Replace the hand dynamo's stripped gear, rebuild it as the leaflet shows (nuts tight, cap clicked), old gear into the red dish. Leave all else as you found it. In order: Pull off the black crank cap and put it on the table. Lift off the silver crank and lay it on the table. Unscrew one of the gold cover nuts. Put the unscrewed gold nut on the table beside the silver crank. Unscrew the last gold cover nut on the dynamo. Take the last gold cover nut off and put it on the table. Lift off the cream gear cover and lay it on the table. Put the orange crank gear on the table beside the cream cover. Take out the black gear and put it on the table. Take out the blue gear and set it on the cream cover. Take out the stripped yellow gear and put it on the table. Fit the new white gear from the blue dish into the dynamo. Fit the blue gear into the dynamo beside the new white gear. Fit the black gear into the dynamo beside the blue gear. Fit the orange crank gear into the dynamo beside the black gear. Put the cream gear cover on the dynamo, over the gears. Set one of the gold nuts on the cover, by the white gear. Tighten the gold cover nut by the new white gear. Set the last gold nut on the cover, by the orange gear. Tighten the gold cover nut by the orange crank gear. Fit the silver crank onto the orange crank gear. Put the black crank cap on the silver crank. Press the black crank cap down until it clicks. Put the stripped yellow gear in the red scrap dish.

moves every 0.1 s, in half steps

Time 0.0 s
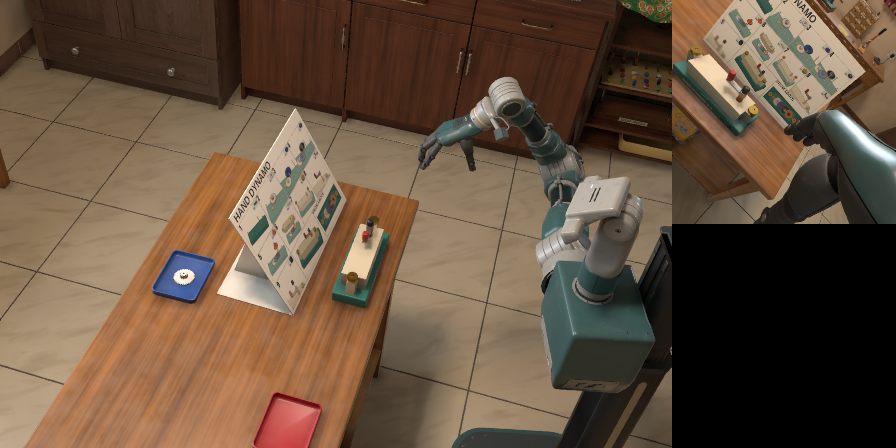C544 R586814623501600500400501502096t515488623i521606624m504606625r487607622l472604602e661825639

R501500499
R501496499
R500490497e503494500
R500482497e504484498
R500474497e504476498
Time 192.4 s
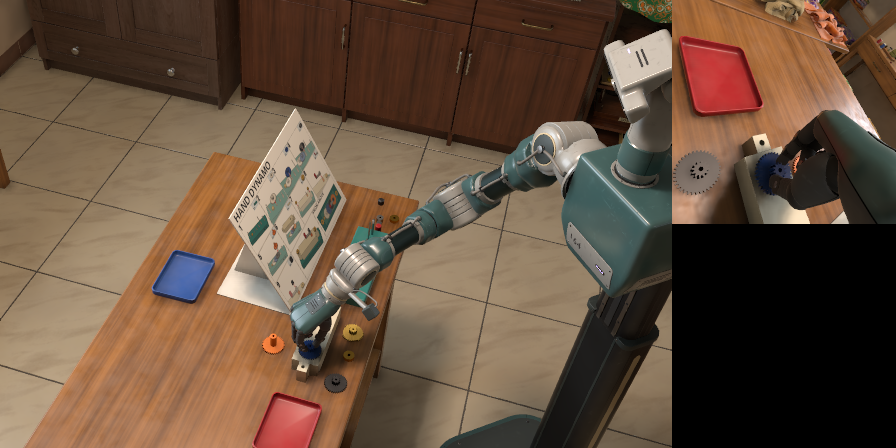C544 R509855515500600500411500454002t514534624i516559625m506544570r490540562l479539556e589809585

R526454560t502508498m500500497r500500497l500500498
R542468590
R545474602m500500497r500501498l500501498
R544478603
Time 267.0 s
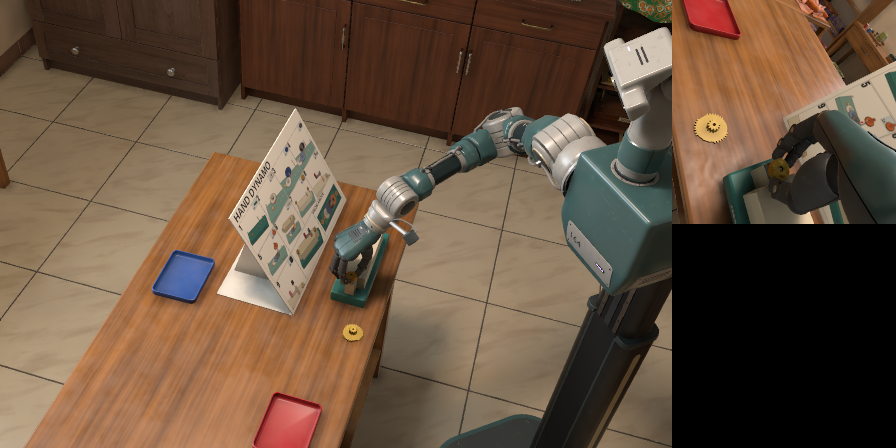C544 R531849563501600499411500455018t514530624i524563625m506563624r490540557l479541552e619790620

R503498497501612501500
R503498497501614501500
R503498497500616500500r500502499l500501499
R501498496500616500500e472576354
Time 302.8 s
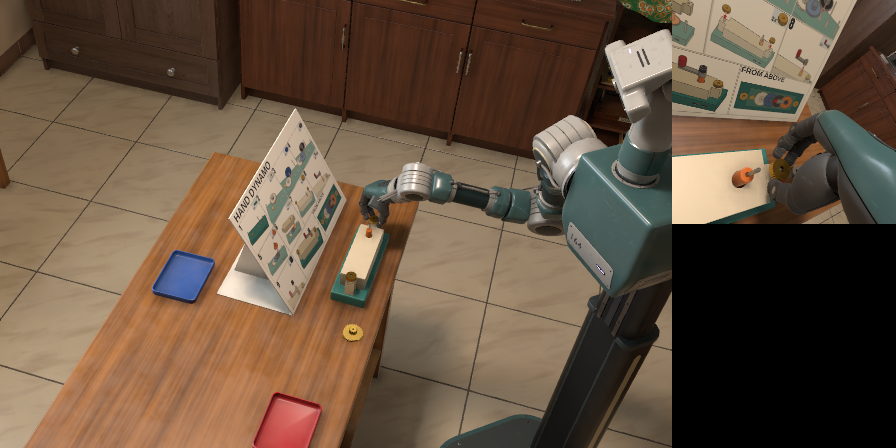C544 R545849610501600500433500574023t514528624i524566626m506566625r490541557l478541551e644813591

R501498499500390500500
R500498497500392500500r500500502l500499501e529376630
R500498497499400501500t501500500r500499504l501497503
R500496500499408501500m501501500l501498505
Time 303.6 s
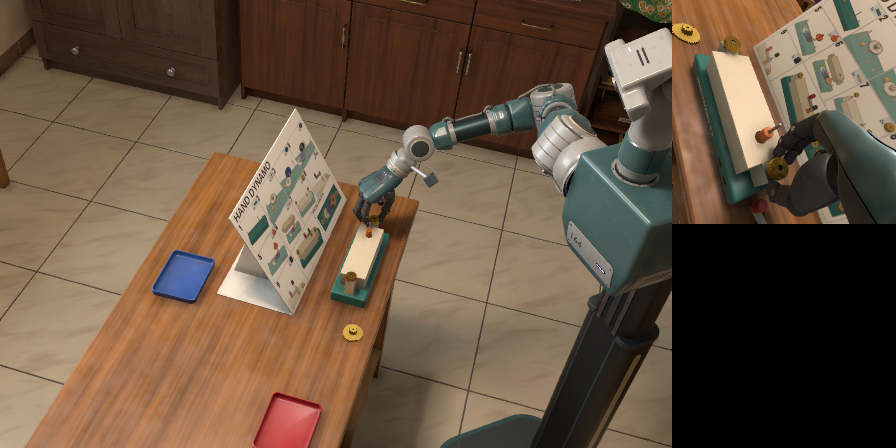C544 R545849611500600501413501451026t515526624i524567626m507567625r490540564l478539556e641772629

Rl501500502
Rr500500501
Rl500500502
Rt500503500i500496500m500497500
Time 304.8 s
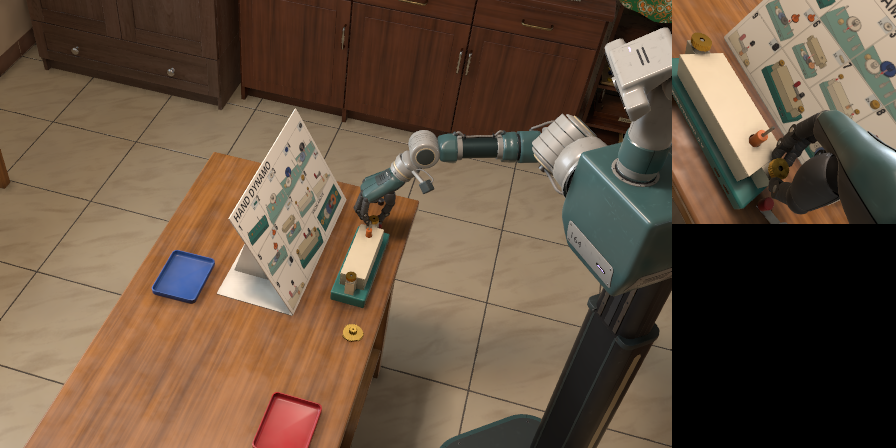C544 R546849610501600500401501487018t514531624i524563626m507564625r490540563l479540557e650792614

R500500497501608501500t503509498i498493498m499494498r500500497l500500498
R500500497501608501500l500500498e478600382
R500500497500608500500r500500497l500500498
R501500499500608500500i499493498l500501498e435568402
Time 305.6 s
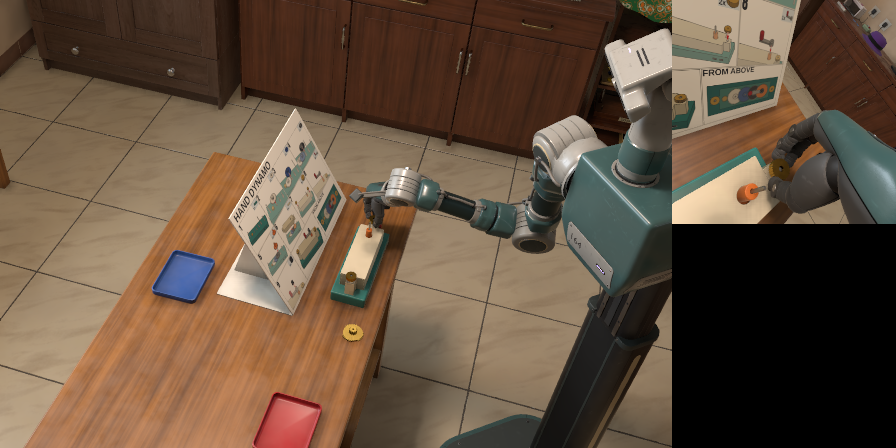C544 R545849610500600499477500597017t515531624i524563625m506563625r490540558l479541552e632820579

hold
Rt502506498i499495499m500497499r500502499
hold
hold
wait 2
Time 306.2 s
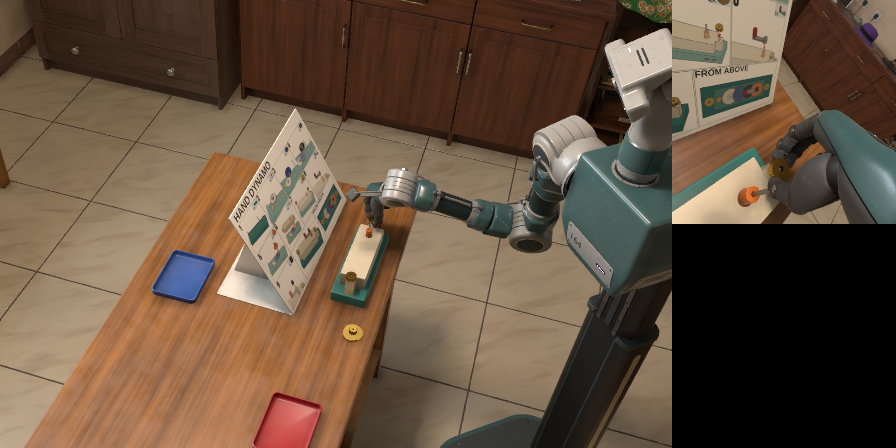C544 R545849610500600500480500598018t515530624i524563626m506563625r490543556l478542551e631820579

R503498500
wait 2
R503498497500498500500t501506499i499496499
R503498497500490500500t500502500i500498500m500499500
R503498500500456500500t500499500i500501500m500501500
R503500500500418500500m500501500e575458575
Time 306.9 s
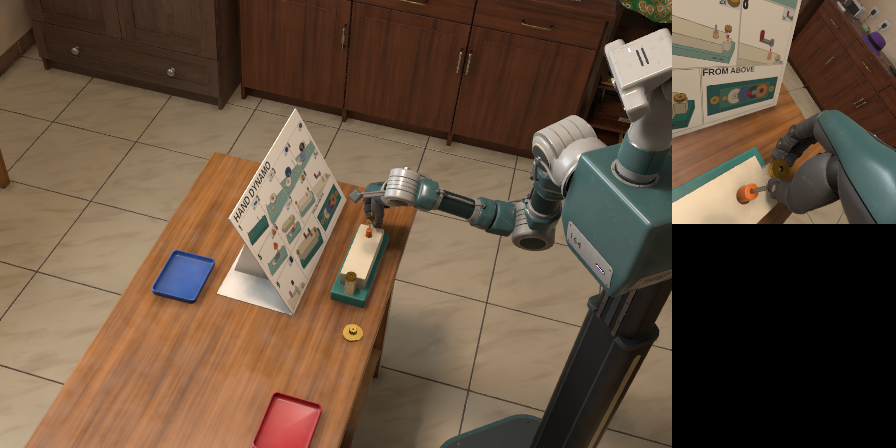C544 R545849610501600500474501596019t515530624i525564626m506564625r490543556l478542551e635819582

R503500500500396500500t500498500i500502500m500502500
R503498500500392500500t500498500i500502500m500502500
R503496500499392501500
R501498499499392501500t500499500
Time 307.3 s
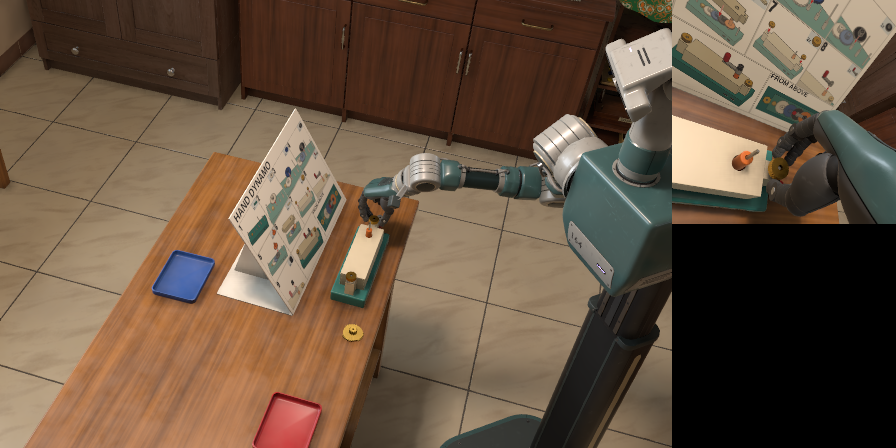C544 R546849610501600500416501555024t515528624i525566626m506566625r490543556l478542551e650803603

R500498500499400501500
R499498499499408501500t500501500
R499498499500416500500
R499498499500424500500e442402566
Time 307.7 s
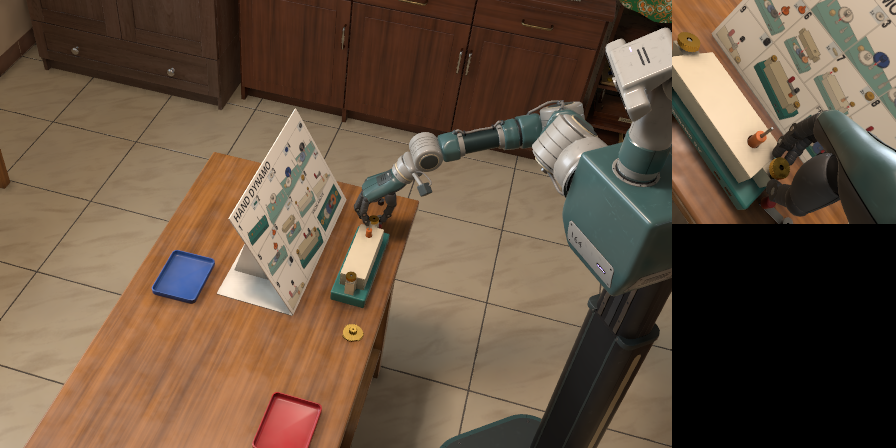C544 R546849611501600500402501480024t515528624i525567626m506567625r490543556l478542551e646777626

R499498501500428500500e456470524
R497496500499444501500e476518497
R500496497499470501500
Rt500499500i500501500r500499501l500499501
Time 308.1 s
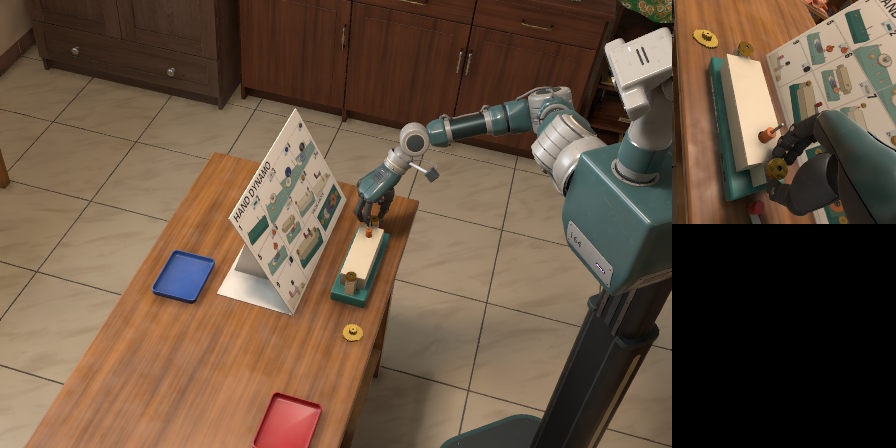C544 R545848611500600500417500445024t515528624i525567626m506567625r490543556l478542551e641774628

Ri499501499r500499504l500498504
R500500497m500501500l500499503
Rt500499500r500499507l501499505
Rr500499505l501499504
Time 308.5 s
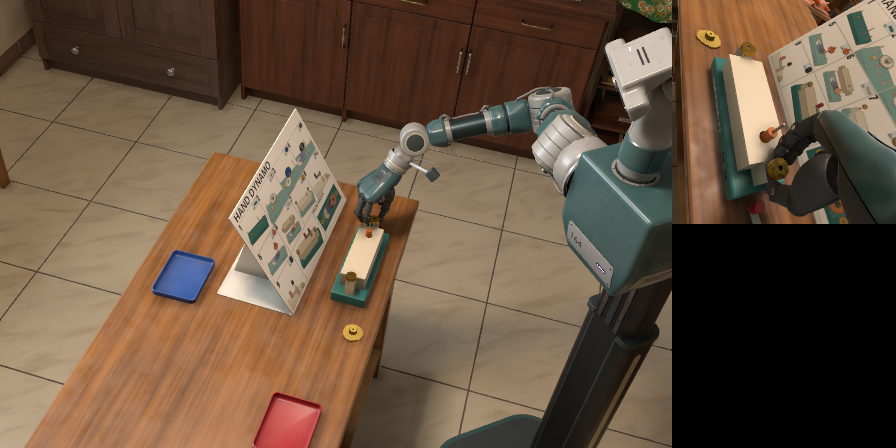C544 R546849611500600500417500444026t515527624i524568625m506567625r490541561l478540555e641774628

R498500496r500499505l501499504
Rr500500502l500500502
hold
Rr500500501l500500501
hold
Rt500502500i500498500m501497500
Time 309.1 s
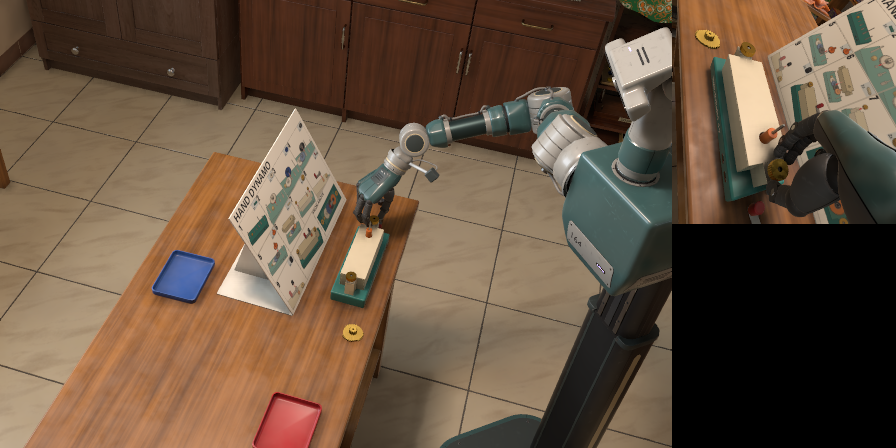C544 R545849611500600500417500444026t515526624i524568625m506568625r490540566l479539559e640774628

R500500497500502500500t500504500i500496500m501495500e501512496
Ri500496500m500495500e504520490
R501498499500502500500t500504500i500496500m500496500e505522488
R501498499500508500500t500501500i499500500m500499499e509526484
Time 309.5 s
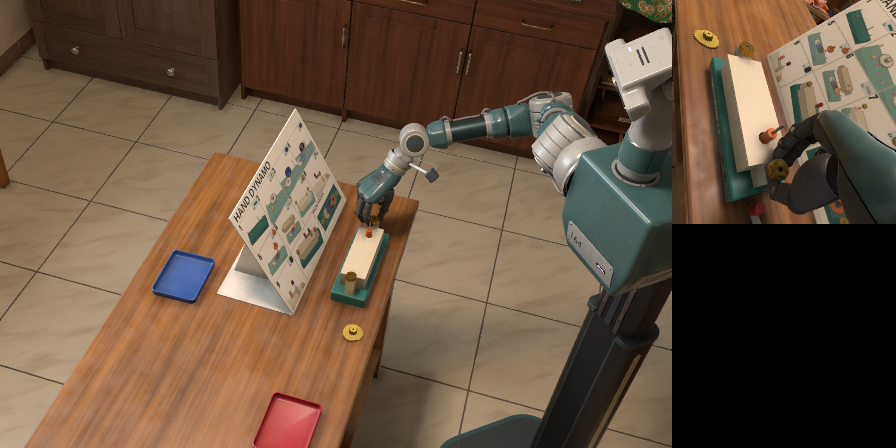C544 R545849611500600499416500445020t515529624i524564625m506564626r490540566l479539560e641777627

R501500499500540500500t500505498i500498499m500497498r500500499l500500499e535562456
R503500497500576500500t501509497i499496498m500495497r500500497l501500497e551592427
R503500494500598500500t501511497i500495498m499494498e547604408
R501498496501604501500i499495499r500500497
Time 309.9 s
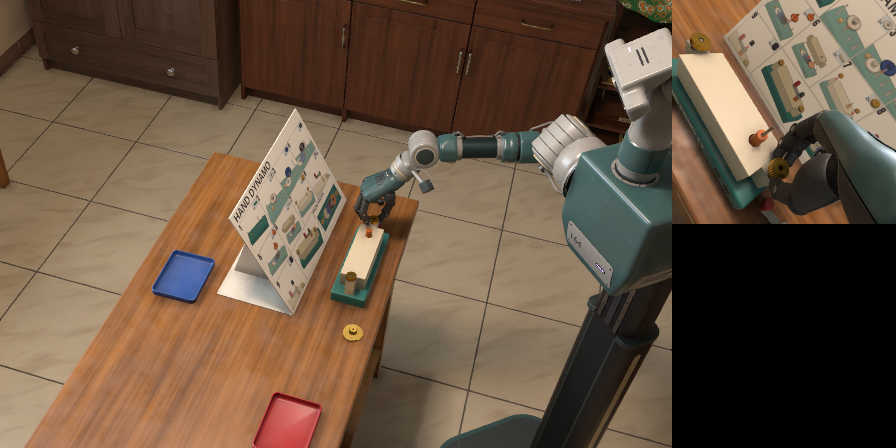C544 R546849611501600499402501479019t514530624i524564625m507563625r490540564l479539558e650793614

R501498496501608501500t503509498r500500497l501500497
R500500494500608500500e476598382
R498500496500608500500t503508498r500500497
R498500496501608499500i499494498r500500497l500500498e433568402
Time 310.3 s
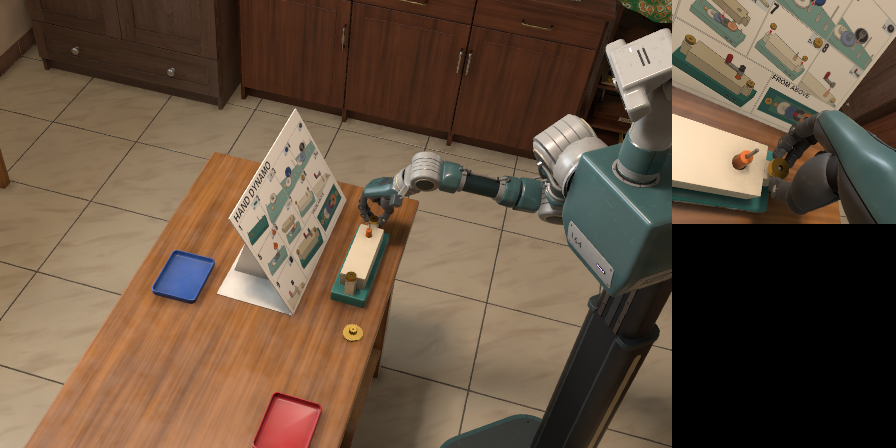C544 R546849610500600499415501553018t514531624i524564625m506563625r490540561l480539555e647813589

R498500496501608499500e419548428
R498500496501604499500r500501497l500501498e414530461
R498498496503572500500e437514485
R500498497501532499500
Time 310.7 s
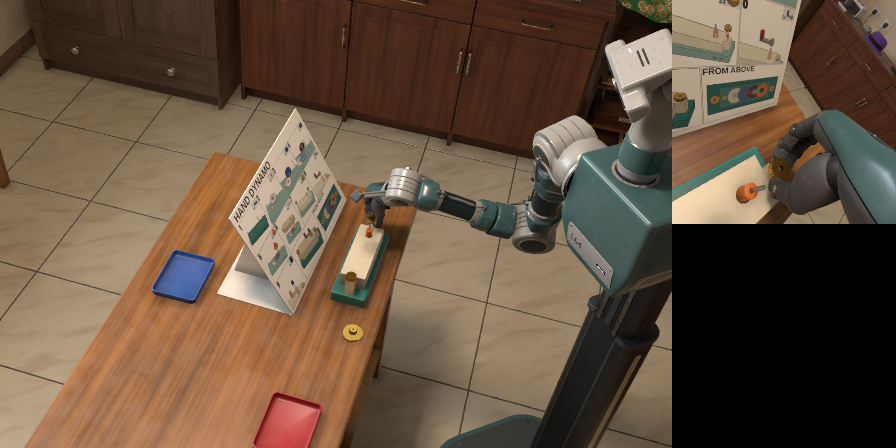C544 R545849610500600500477500597018t514531624i524564625m506563625r491541557l479540552e632820579

Ri499495499r499501499l500501499
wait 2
Rr500501499l500501499
Rt501505499i500497499m500497499
R500498497500498500500t500501500i500499500m500499500r500500501l500500501
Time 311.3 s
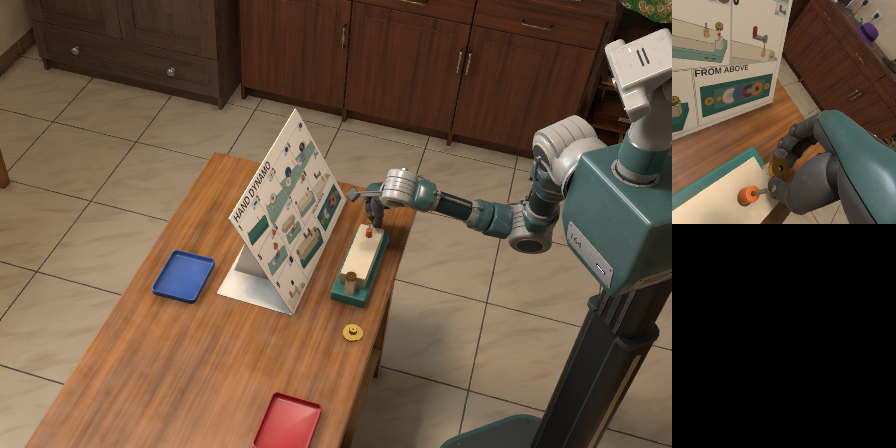C544 R545849610501600499480501598018t515530624i524564625m506563625r490542556l478542551e631820579

R500498497500482500500t500499500i500501500m500501500r500499501l500499501
R501500499500442500500t500498500i500502500m500501500e553474552
R503500500500408500500t500498500i500502500m500502500
R503500500500394500500e583430604
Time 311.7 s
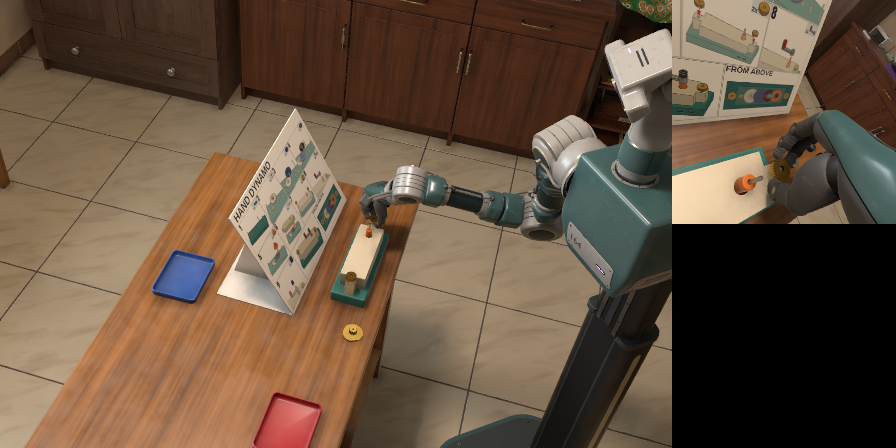C544 R545849610501600500446501584022t514528624i524566625m505565626r490541557l478541552e640815588

R503498500499392501500
R500498500499392501500
R500498500499394501500
R500496500499402501500
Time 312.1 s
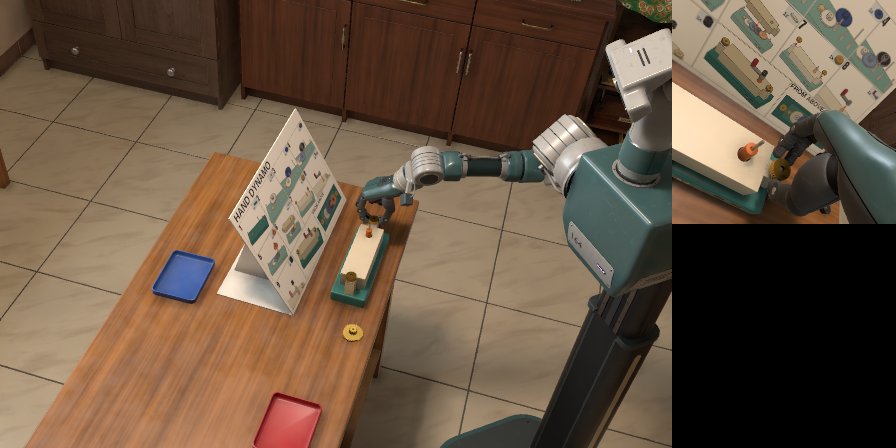C544 R546849610501600500405501532023t514528624i524567625m505566626r490541557l478541552e651795612

R500496500499408501500m500501500r500500501l501500501
R499498499500416500500m500501499
R497500500500422500500e441418555
R496498502500432500500e461484516
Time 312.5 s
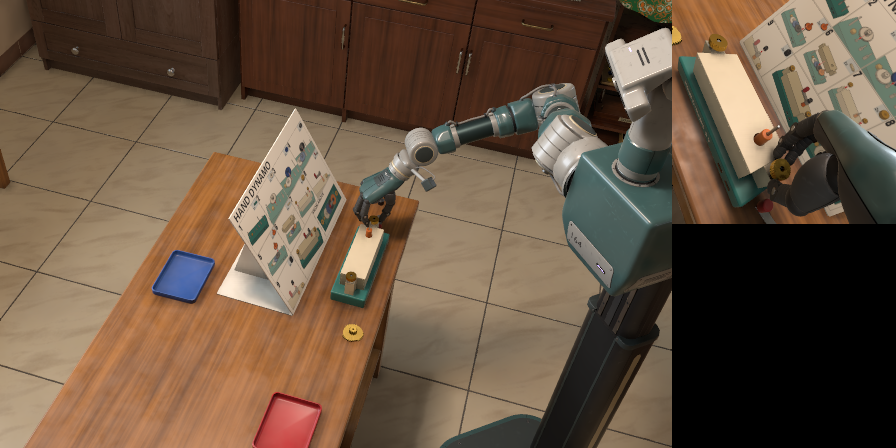C544 R546849611501600500408501462024t514528624i524567625m505567625r490541558l479541553e642771630

R497496500500456503500t500499500r500500503l500498502
Rm501500500r500500504l500499504
Rt501499500
Rr500500503l500500503
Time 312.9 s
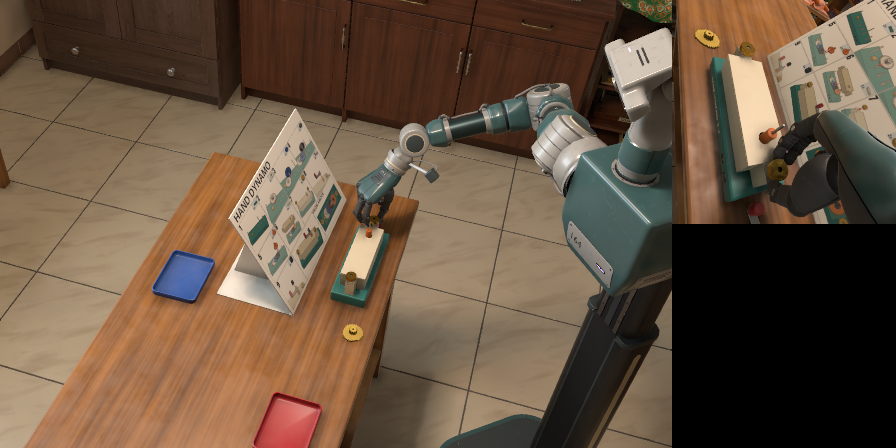C544 R545849611500600500417500445025t514527624i524567625m506567625r490541562l478540556e640772629

hold
Rr500500502l500500502
Rt500504500i500495500m500496500r500499503l501500502e498508496
Re501516493
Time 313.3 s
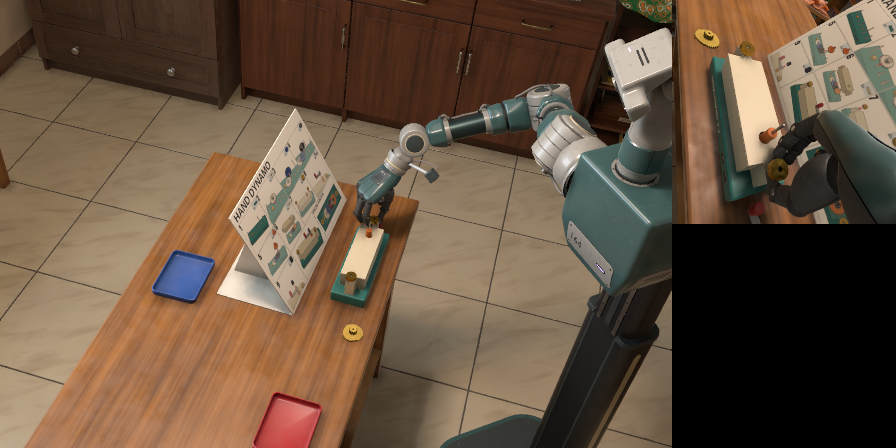C544 R545849611500600500417500445024t515527624i524566625m506566625r490541564l478539558e640773629

R500498497500502500500i500495500m500496500e504520490
R500498497500504500500t500501500i500499500m500501500e507520490
R503500497500522500500t500505499i499497499m500499500r500500499e522538477
R503500497500556500500t501509497i499495498m500497498r500500497l500500497e546578444
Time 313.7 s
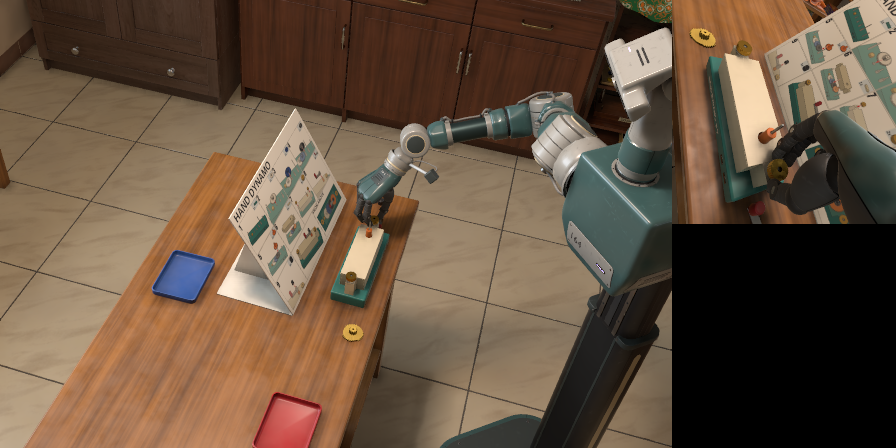C544 R545849611500600500413500450020t515529624i524564626m506564625r490540566l479539559e643778626

R503500497500584500500t501511497i499494498m500496498e554598421
R501500496500598500500r500500497
R501498496500602500500t502510498i499493498m500495499r500500497l501501498e519604395
R501498496500604500500t503509498r500500497l501501498
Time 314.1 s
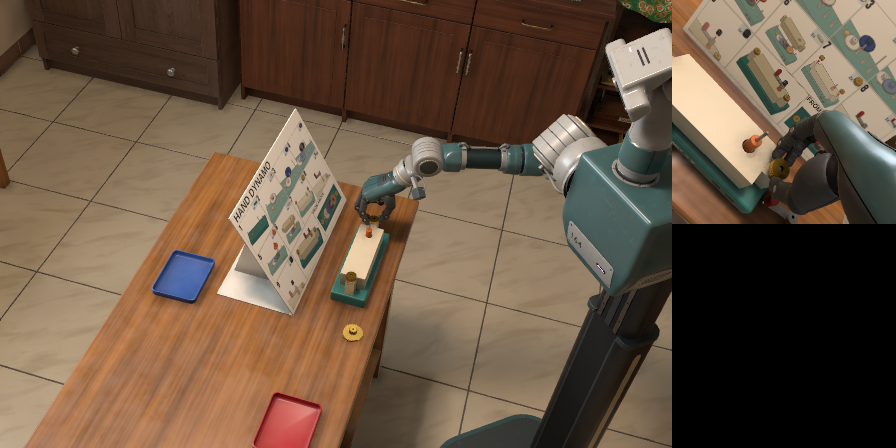C544 R546849610501600499401501513018t514531624i524563625m507564625r490540562l479540556e651799607

R500500497500606500500r500500497l500501498e472596386
R500500497503608500500
R500500497501608499500m499494498r500501497l500500498e430568405
R498500496500608500500e417546431
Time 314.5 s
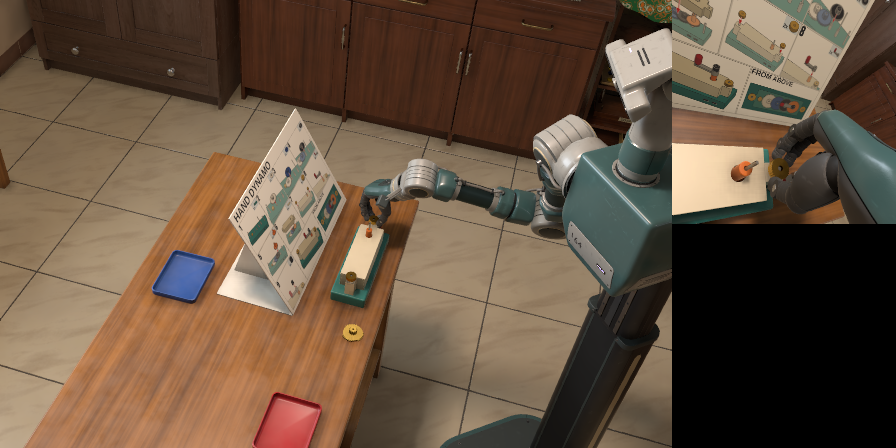C544 R546849610500600499438501579018t515531624i524563625m506563625r491540559l479541554e642817584

R500500497501598499500l500501498
R500498497501560499500m500495498r499501499
hold
hold
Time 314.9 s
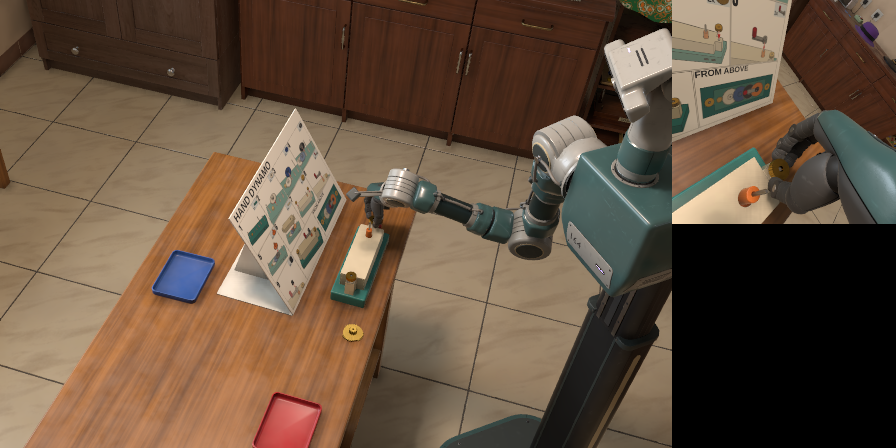C544 R545849610500600499480501598018t515531624i524563625m506563625r490541557l478541552e631821575

Rr500501499l500500499
Rt501504499i499497499m500498499
R501500499500490500500t499500500i500501500m500501500r500499500l500500501
R501500499500454500500t500499500r500499501l500500501e543482545
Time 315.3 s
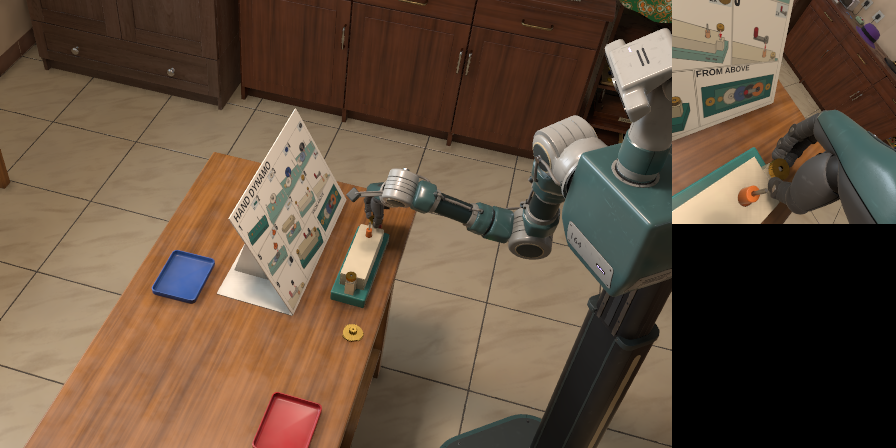C544 R545849610500600499477501597019t515530624i524564625m506564625r490542556l478542551e631821576

R501498499501416499500t500498500i500501500m500502500
R504498501501396499500t500497500i500502500m500502500e585438603
R503498500500392500500t500498500
R501498499499392501500
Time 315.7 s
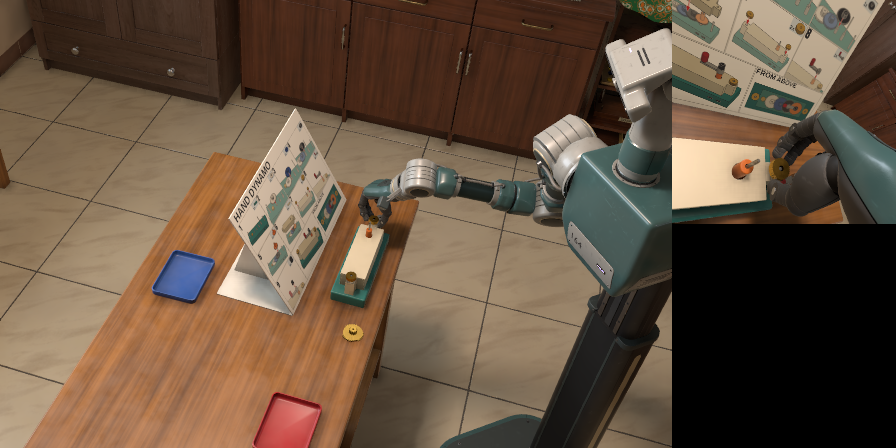C544 R546849610501600500428501569023t514528624i524566625m506566625r490541557l478542552e647810595

R501498499499394501500i500501500r500500502l500500501
R500498500499400501500r500498503
R499498501499406501500r500499506l501497503
R499498501500412500500l501498503
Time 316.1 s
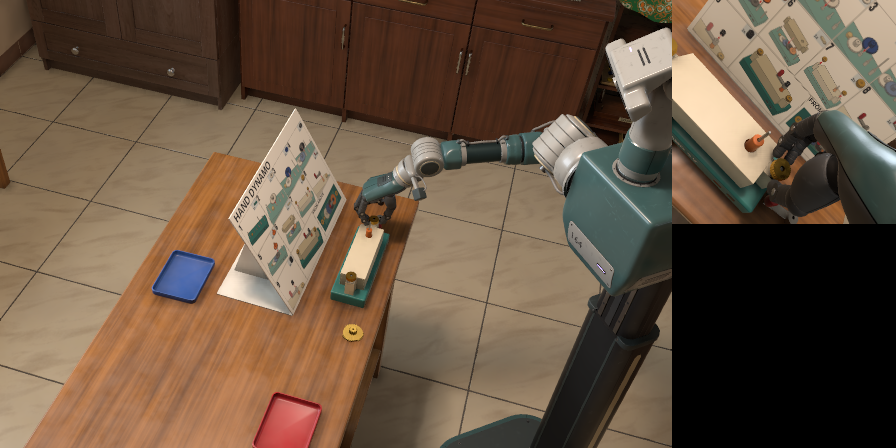C544 R546849610501600500400501502025t514527624i524567625m506567625r490540560l478541553e649786619

R499498501500418500500l501499503e445408569
R497498500500424500500t501499500r500500502l501499502e454472526
R496498499499450501500r500500502l500500502
R498498496499478501500l500500502
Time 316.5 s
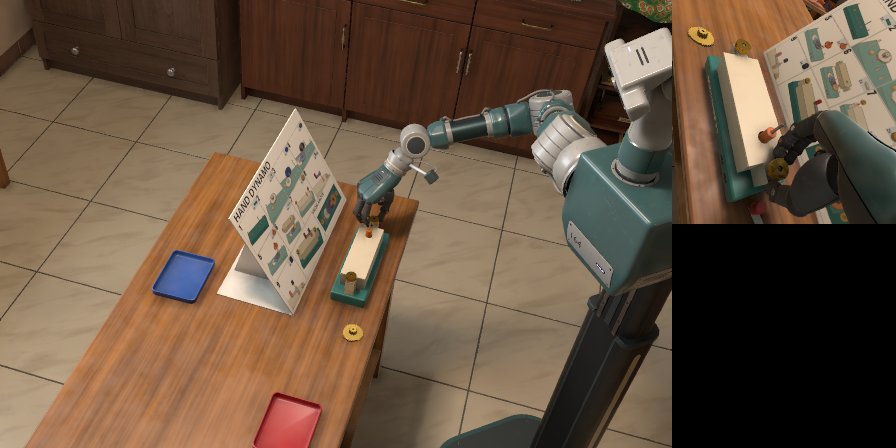C544 R545849611501600500414501448025t515527624i524567625m506567625r490540564l479539557e641776628

Rr500501501l500500502
hold
Rl500500501
hold
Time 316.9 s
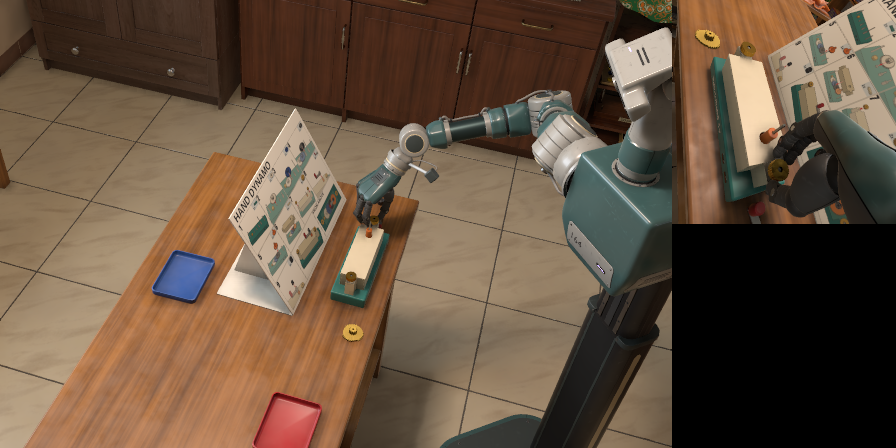C544 R545849611500600500417500444026t515526624i524567625m506567625r490540566l478539559e641776628

Rt500504500i499495500m500495500e501510496
R501498499500502500500e502516491
Rt500504500i500495500m500495500e505520488
R501498499500504500500t500501499i500498499m500500499e505520488
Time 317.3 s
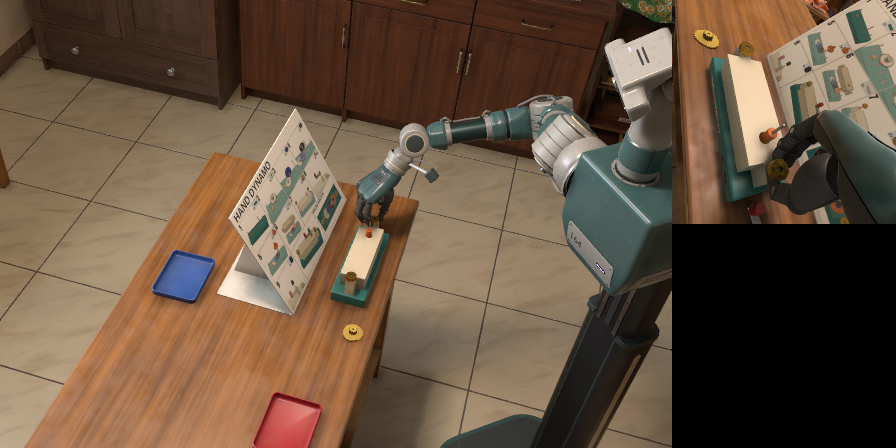C544 R545849611500600499416500445020t515528624i524564626m506563626r490540566l478539559e642778626

R501498499500520500500t500506498i499496498m500498498r500500499l501500499e519538474
R503500497500556500500t501510497i499495498m500496498r500500497l501500497e541580438
R503500494500586500500t501510498e549598415
R503498494501600501500i499494499r500500497l501500497e537600401
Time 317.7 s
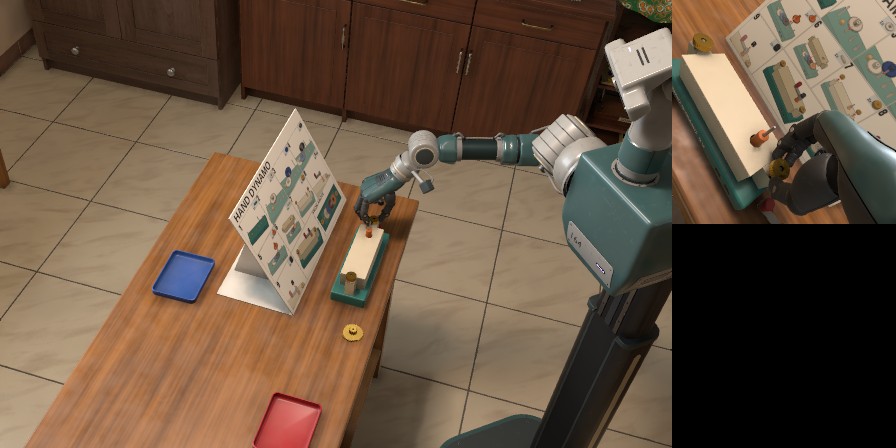C544 R546849610501600499403500478018t514531623i524563625m506563625r490540563l479539557e649792615

R500498497501604501500m500495498r500500497l501501498
R500500497500608500500l500501498
R500500497500608500500t503508498i499494498r500500497l500500498e463588384
R500500497501608499500l500500498e443574393
